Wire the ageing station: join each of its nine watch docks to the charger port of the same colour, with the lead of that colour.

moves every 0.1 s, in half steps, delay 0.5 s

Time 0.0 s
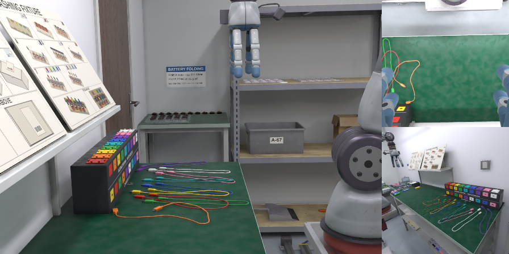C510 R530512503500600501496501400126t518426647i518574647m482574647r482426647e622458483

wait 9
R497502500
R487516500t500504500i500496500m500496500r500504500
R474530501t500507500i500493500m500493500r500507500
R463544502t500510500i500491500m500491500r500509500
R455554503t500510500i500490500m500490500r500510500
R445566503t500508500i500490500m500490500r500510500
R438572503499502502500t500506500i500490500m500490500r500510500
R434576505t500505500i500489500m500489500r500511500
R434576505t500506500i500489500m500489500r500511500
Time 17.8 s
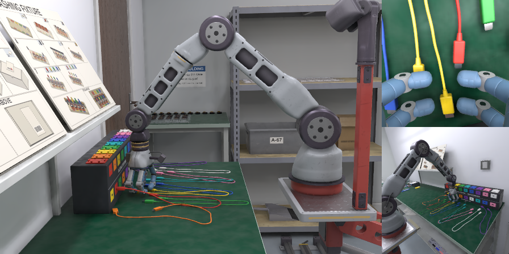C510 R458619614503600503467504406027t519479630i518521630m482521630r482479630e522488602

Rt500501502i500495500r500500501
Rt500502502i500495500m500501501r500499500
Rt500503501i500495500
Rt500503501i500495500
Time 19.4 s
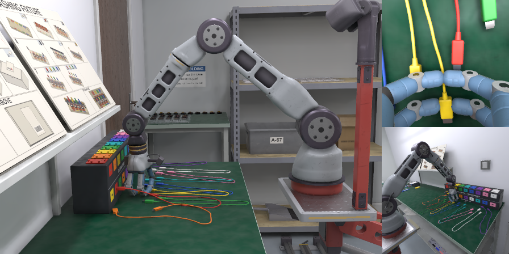C510 R457620614505600506467508406000t519492631i518505631m482514629r482486629e520490600

hold
hold
hold
hold
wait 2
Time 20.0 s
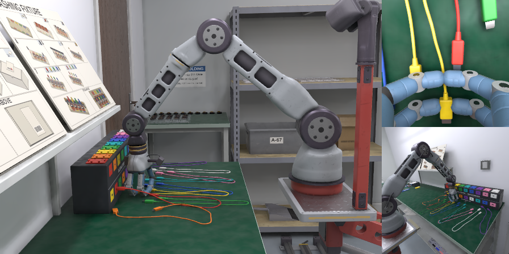C510 R457620614505600506467508406000t519492630i518505631m482514629r482487629e520490600

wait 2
R514488501
R524466498499500502500
R520442490498494506500
R509436474500488510500i500472475
R498454440499482517500
R487480408499478522500
R491496393499476522500
R501500393499476522500
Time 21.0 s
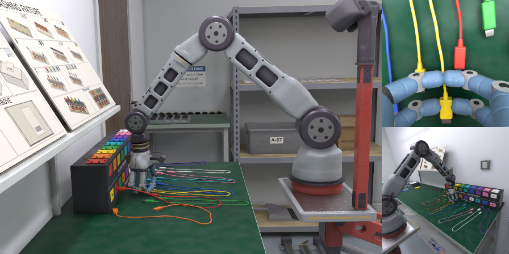C510 R460617614505600506467507406000t519492630i518505631m482514630r482487629e523487600

R505504404500478520500
R502510421499482517500
R493522450498490509500
R485530476498496503500
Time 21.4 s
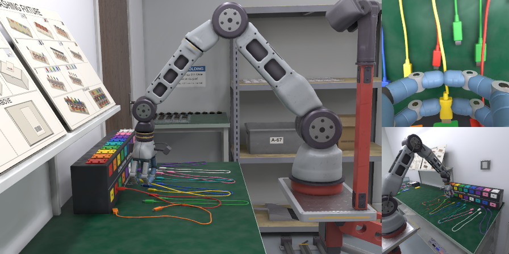C510 R459607602492600505478504402000t519492631i518505631m482514630r482487629e531479594

R488522493
hold
hold
hold
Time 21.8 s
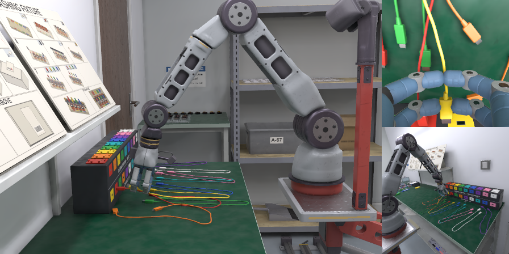C510 R459608581477597503494502400000t519492631i518505631m482514630r482487629e535476584

hold
hold
hold
hold
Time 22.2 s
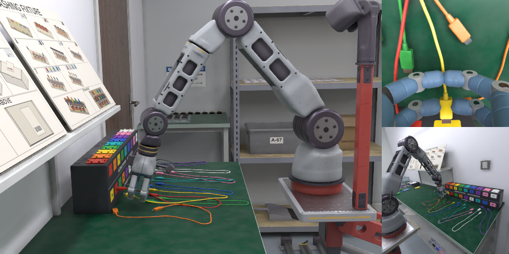C510 R457612578476597502496501400000t519492631i518505631m482514630r482487629e532479583

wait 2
R498500499
R486498499
R473496499
R470500500
R474502501
R480506500
R483504499
R488498499
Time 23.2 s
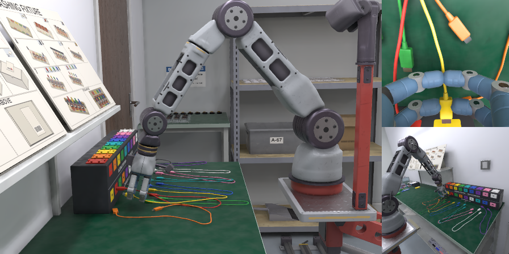C510 R455612578476597502496501400000t519492631i518505631m482514630r482487629e531479583

R493490500
R496486502
R494488501
R488490499
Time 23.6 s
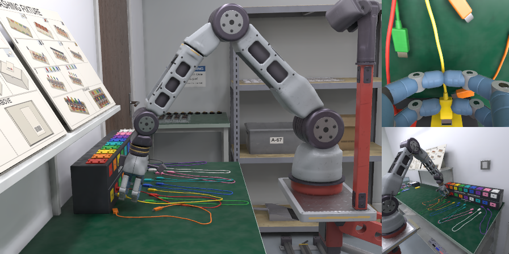C510 R450612578476597502496501400000t519492631i518505631m482514630r482487629e528482583

R483494499
R477496500
R477498500
R484498501
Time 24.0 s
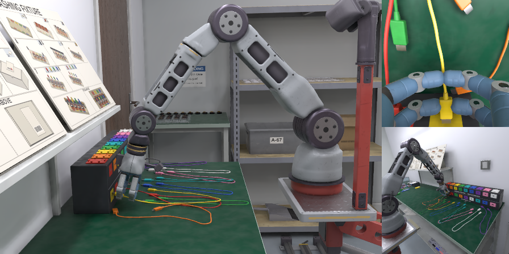C510 R448611578476597502496501400000t519492631i518505631m482514630r482487629e528482583

Rt500519485
hold
Rr500527481
Ri500471474
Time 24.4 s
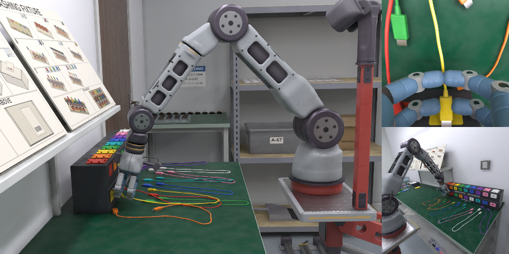C510 R446610578476597502496501400000t519492631i518504632m482514629r482487629e527482583

hold
Rm500474481
hold
hold
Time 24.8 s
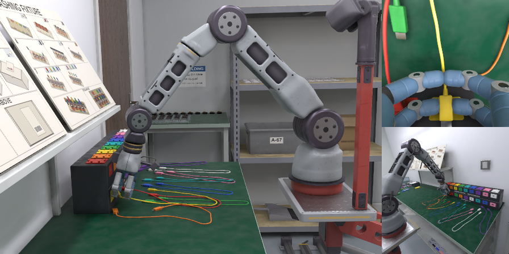C510 R445610578475597502496501400000t519492631i518505632m482514629r482486629e527482583

hold
hold
Ri500471473
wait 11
Rt500519485
hold
hold
hold
Rm500473481
hold
hold
hold
hold
hold
hold
hold
hold
hold
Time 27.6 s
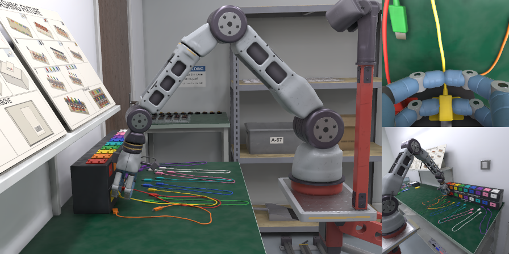C510 R445610578475597502496501400000t519493631i518505633m482513629r482486629e527482583

hold
hold
hold
hold
hold
hold
Rt500519484
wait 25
R509504494
R526508489500500497500
R538512486498500489500
R542518487499500479500
R540526487499500472500
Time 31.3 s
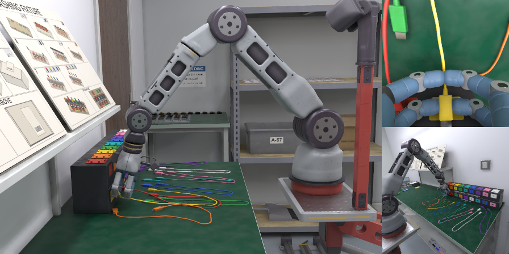C510 R445610578475597502496501400000t519493631i518504633m482513629r482486630e527482583

R532532487499498469500
R522532491498498476500
R512528494500500487500t500519484m500473481
R505514496499500494500t500512489i500480481m500480487r500520487
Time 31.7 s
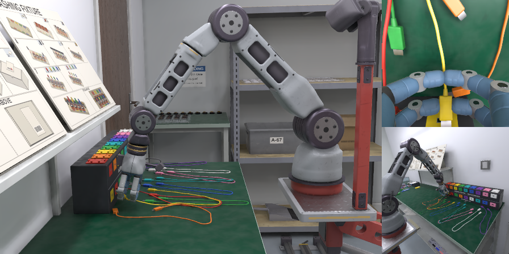C510 R451612576480598501496500400000t519493631i518504633m482514630r482487630e528482582

Rt500498496i500499493m500494496r500506496
Rt500488500i500514497m500506500r500495500
Rt500486501i500517499m500508501r500493501
Rm500508502r500492502
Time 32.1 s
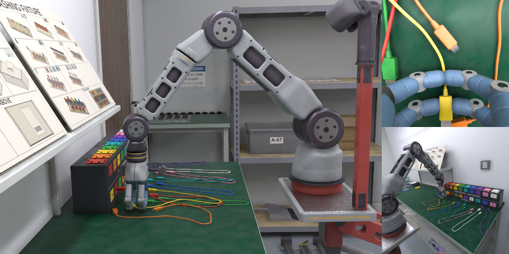C510 R457618574499600500496500400000t519493631i518504633m482513630r482487630e523486581

Rt500496500i500507501m500504501r500495501
Rm500501500r500499500
Rt500501500
hold
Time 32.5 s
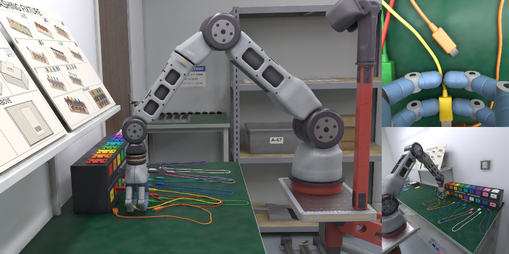C510 R458619573500600500497500400009t519486630i518510629m482516629r482484629e522488581

hold
R499498502500486500500
R499500502500472500500
R496500502500468500500
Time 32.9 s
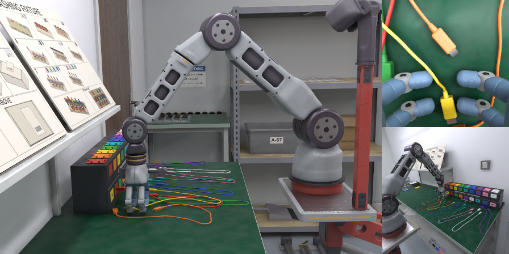C510 R458619573500600500497500400026t519479631i518521630m482521631r482479631e522488581

R494500501500472500500
R497502500501482498500
R500504500501494496500
R500506500501500496500
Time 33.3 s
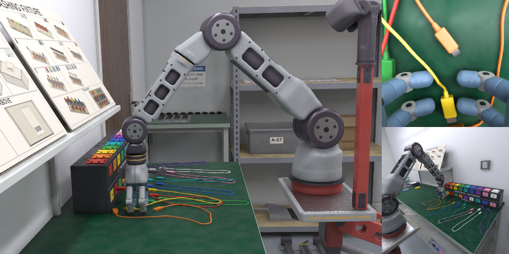C510 R458619574500600500504500400025t519479631i518521630m482521630r482479631e522488581

R500506500t500502500i500499500m500498500r500502500
R500506500t500505500i500496500m500495500r500505500
hold
R500506500t500504500i500496501m500495501
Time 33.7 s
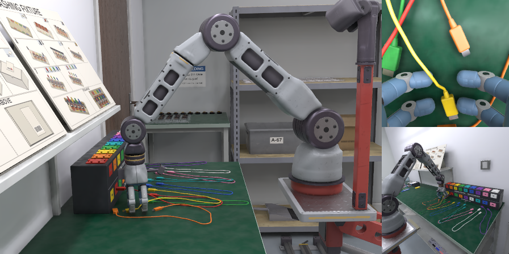C510 R457619574501600500520500402025t519479631i518521630m482521630r482479631e521488581

Ri500496501m500496501r500504501
Rt500502500i500495500m500495501r500504501
Rt500503500i500495500r500505501
Rt500503500i500495500m500495500r500505500
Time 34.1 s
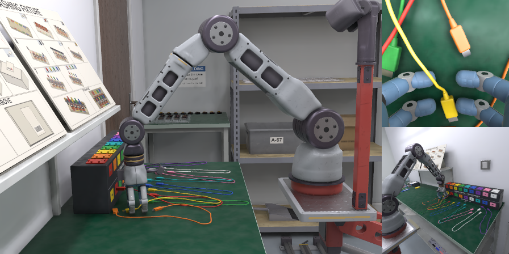C510 R457620574502600501520500402020t519483631i518519630m482519630r482481630e521489581

Rt500504500i500495500m500500499r500500499
Rt500504500i500495500m500500499r500499500
Rt500504500i500495500
Rt500504500i500495500m500500501
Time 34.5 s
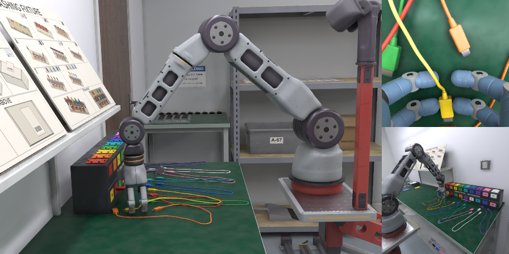C510 R457620574502600501520500402012t519486631i518514631m482516631r482485631e521489581

Ri500495500
Rt500504500i500495500
Ri500494500
Rt500504499
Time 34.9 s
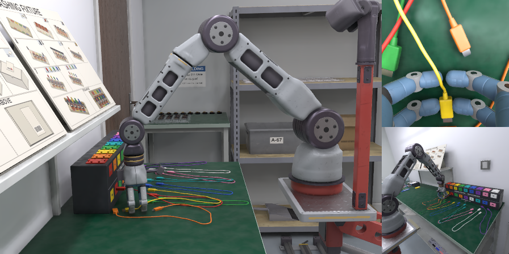C510 R457620574502600501520500402002t519490631i518508631m482515630r482486630e521489581

Rt500505499
hold
hold
Rt500505499
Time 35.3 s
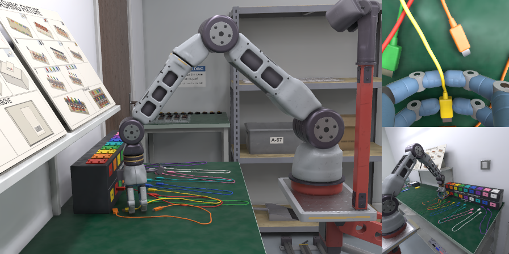C510 R457620574502600501520500402000t519493631i518505632m482515631r482485630e521489581

Rt500506499
hold
hold
Rt500508493i500487491m500489494r500511494
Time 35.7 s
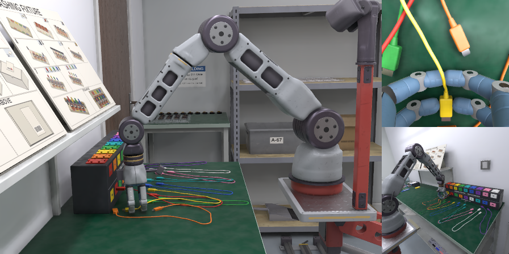C510 R457620574503600501520500402000t519494632i518505632m482516631r482485631e521489581

Rt500514488i500477482m500479487r500521487
Rt500519483i500470473m500473480r500527480
Ri500471475r500526481
hold
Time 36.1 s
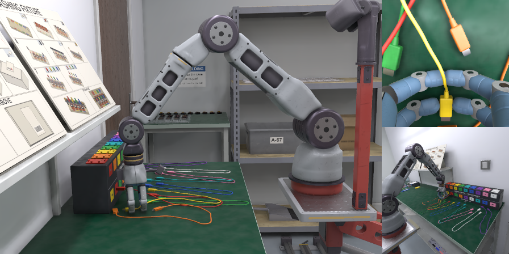C510 R457619574503600501520500402000t519494633i518506633m482516631r482485631e521489581

hold
hold
hold
hold
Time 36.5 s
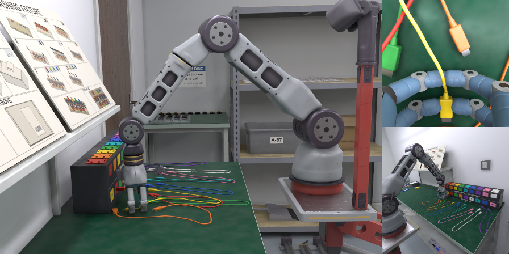C510 R457620574503600501520500402000t519495631i518505632m482514630r482487629e520489581

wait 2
R509494502499504504500
R514480501498508509500
R506468502498514516500
R495468504499518522500
R498470509498520526500
R505476514496520525500
R499488517497518520500
R489502514499514514500
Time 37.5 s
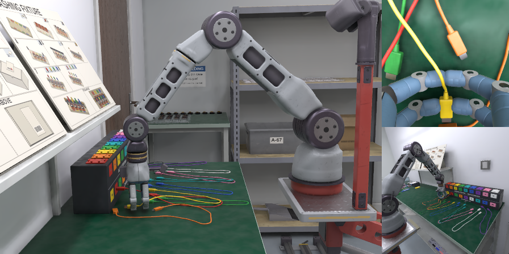C510 R458617574498600500516500401000t519495631i518505632m482514630r482487629e523487581

R490504510
R496502505500502503500
hold
hold
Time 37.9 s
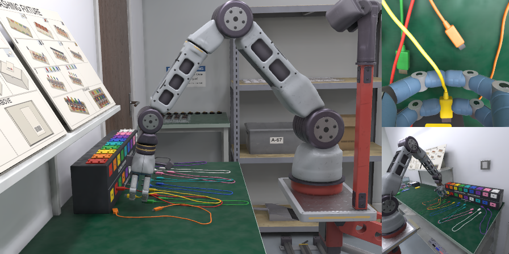C510 R458611576481598500502500400000t519495631i518505632m482514630r482487629e531479582

hold
hold
hold
hold
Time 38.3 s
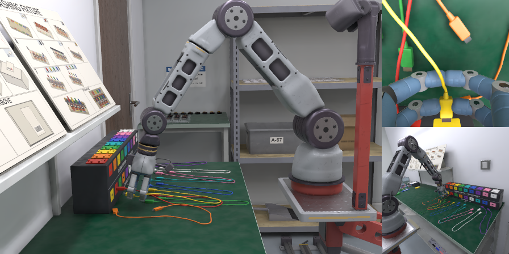C510 R456612578476597500497500400000t519495631i518505632m482514630r482487629e532478583

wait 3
R486500499
R471500498500502500500
R467502500
R473502499
R480504500
R484504501
R489502502
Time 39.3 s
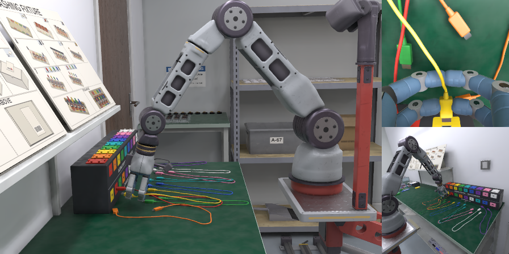C510 R454612578476597501497500400000t519495631i518505632m482514630r482487629e531479583

R494500501
R497496500
R496490499
R496486499
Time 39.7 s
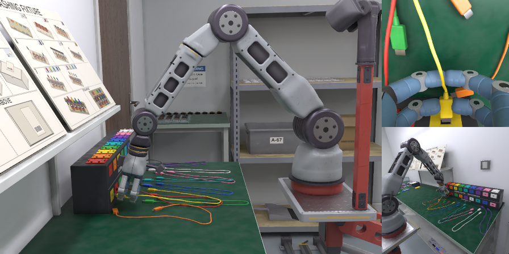C510 R449612578476597501496500400000t519495631i518505632m482514630r482487629e528482583

R496488499
R490492500
R486496499
R482498501t499517485i500473477m500475483r500524483
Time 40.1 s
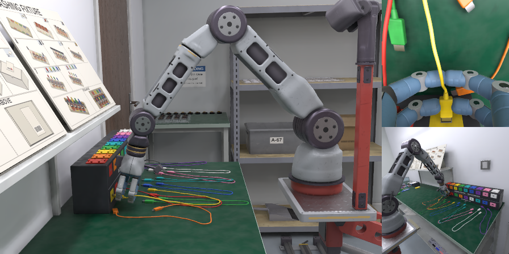C510 R448612578476597501496500400000t519495631i518505632m482514630r482487630e527482583

R480498500t500513489i500478483m500480488r500519488
R483498499t500509492i500484488m500486492r500514492
Rt500505495i500490493m500492496r500508496
Rt500500498i500496497m500498499r500502499
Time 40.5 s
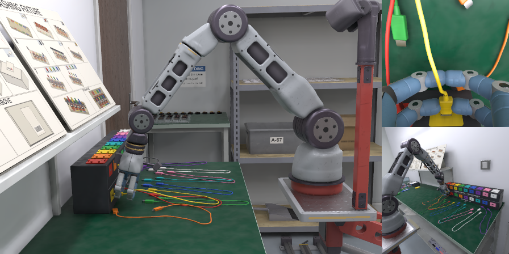C510 R447610578476597501496500400000t519495631i518505632m482514630r482487630e528482583

Ri500497497
hold
R491498498m500497499r500503499
R490498500t500501499i500497498
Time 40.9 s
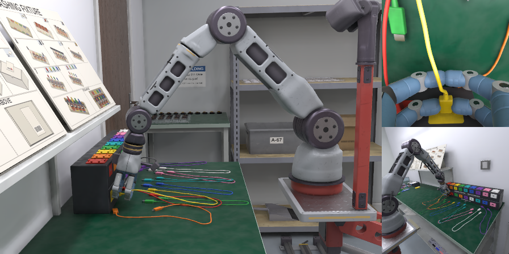C510 R445611578476597501496500400000t519494631i518505631m482514630r482487630e527483583

hold
Ri500498498
hold
hold
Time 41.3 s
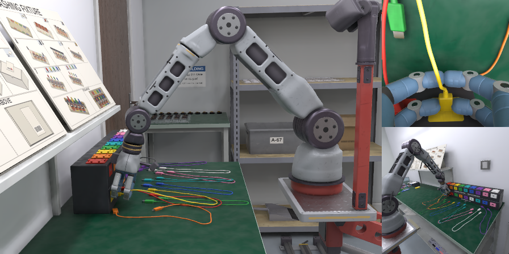C510 R444610578476597501496500400000t519493630i518505630m482514630r482486630e526483583

R498500499t500499499i500500499m500498499r500502499
Rt500492500i500509501m500502500r500497500
R500498500t500484502i500518501m500507501r500492501
Rt500484501i500519501m500509501r500491501
Rt500490500
Ri500505500r500497500
Rt500500499
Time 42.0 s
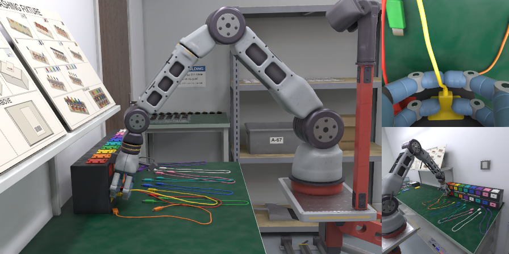C510 R444610578476597501496500400000t519491630i518506630m482515630r482486630e526483583

R503500500t500501500
R518490499
R534476501i500499500
R534470508501502496500t500501500
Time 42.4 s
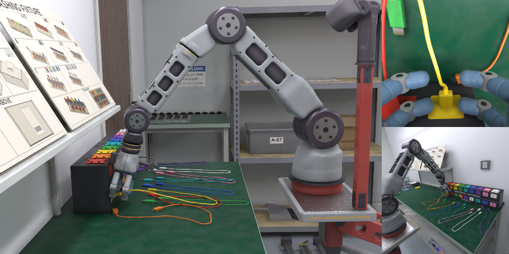C510 R444610578476597501496500400034t519474631i518525631m482523631r482477631e526483583

R525474517500506490500
R538484526498512483500t500501500i500499500
R559492532497516478500
R565498534498516476500
R559500532497514478500
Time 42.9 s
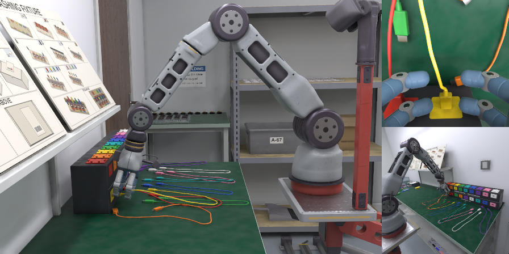C510 R447608578476597501496500400034t519475631i518525631m482524631r482477631e529480583

R549502528498512483500
R539504522498508489500
R522500511
R506500505
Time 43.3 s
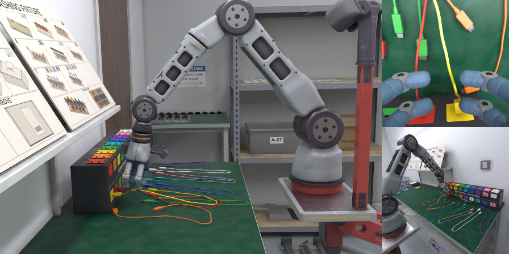C510 R457604583487599501488500401032t519476631i518524631m482524631r482477631e534477586

R500500500501500498500
hold
hold
R504504515500504500500t500501500i500498500m500498500r500502500
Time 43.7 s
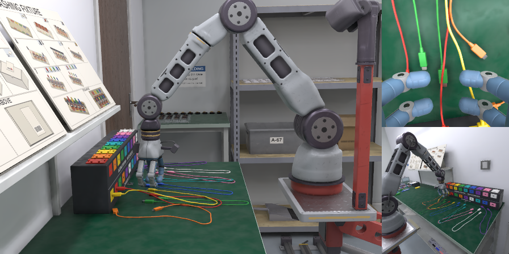C510 R468604589499600500479500402032t519476631i518524631m482524631r482477631e536475589

R509510532500508500500t500502500r500501500
R515516544500510500500t500505498i500492497m500492497r500508497
R515522546500510500500t500501500i500499500m500498500r500501500
R514534541500510500500i500499500m500499500r500501500
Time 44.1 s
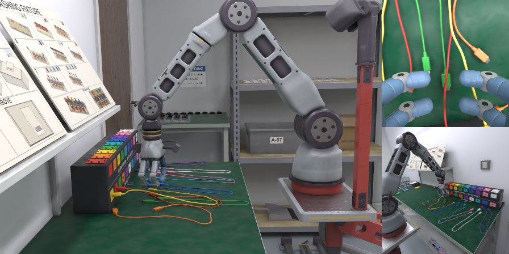C510 R469604589500600500479500402032t519476631i518524631m482524631r482477631e536475589

R508544529500508500500t500505498i500492497m500492497r500508497
R505542514t500501500i500500501m500500501r500500501
R500534503t500501500i500498500m500498500r500502500
R496520485t500499502i500504502m500504502r500496502
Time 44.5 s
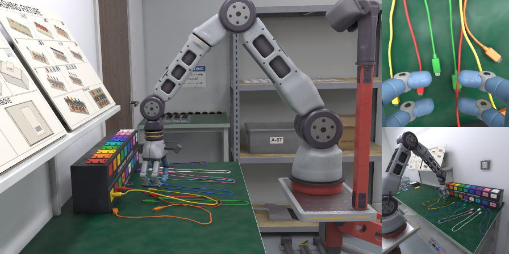C510 R471606595500600500475500403026t519479630i518521630m482521630r482479630e536475592

R491508468
R490500460
R489502459
R487502460
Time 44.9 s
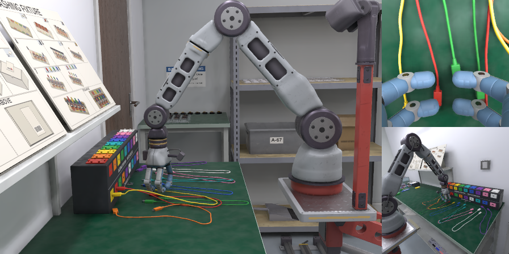C510 R473614601500600500469500405018t519482629i518515629m482515629r482484629e532478596

R491502463
R498502476
R506504489m500501500
R507504498
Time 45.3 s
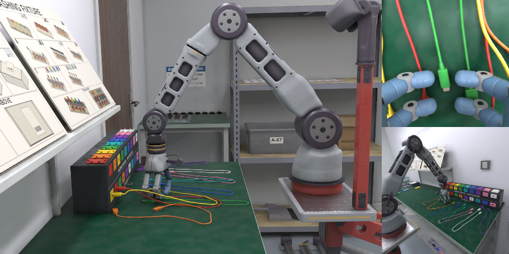C510 R471617596500600500470500405022t519481631i518519631m482519631r482481630e530480593

R503502500
hold
hold
R500500500500492500500
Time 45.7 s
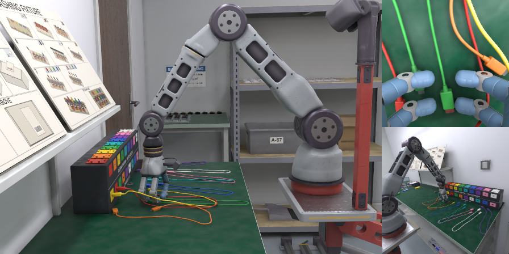C510 R470617589500600500470500405022t519481631i518519631m482519631r482481631e528481589

R502500501500482500500
R503500502500478500500
R503502502503480500500
R502506501508488496500
R500512500512496494500
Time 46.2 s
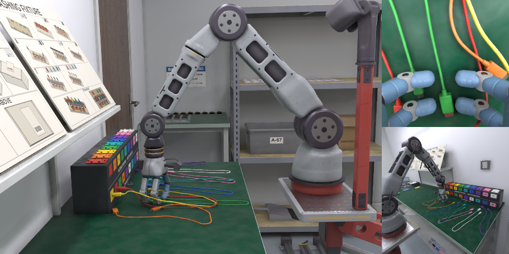C510 R470618588500600500469500405022t519481631i518519631m482519631r482481631e528481589

R498512499509500494500t500499500
R501510498t500501501i500498500m500498500r500502500
R500510500t500504501i500495500m500495500r500505500
R500510500m500495500
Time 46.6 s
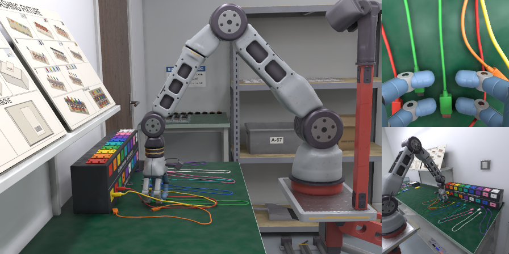C510 R471618589500600501483501401022t519481631i518519631m482520631r482481631e529481589

R500510500i500495500m500495500r500505500
Rt500502501i500495500m500495500r500505500
Ri500495500m500500501r500500499
Rt500502501i500495500m500501500r500499499
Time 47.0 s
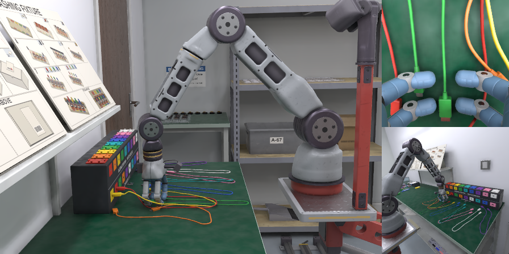C510 R471619589504600507485507401021t519482629i518519631m482519631r482481631e527482587

Rt500503501i500495500
Rt500503501i500495500
Rt500503501i500495500
Rt500503501i500495500m500501501
